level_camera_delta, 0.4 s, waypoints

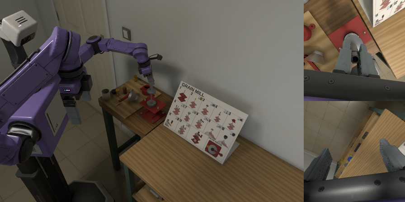R -216 484 525, 0 100 0, 7 0 100, 94. L -5 812 1106, 28 96 2, 7 0 -100, 17. Base. Camera 1085, 0 66 75, 100 1 0

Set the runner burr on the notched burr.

R500500500 L499569499500500500491 B500500500
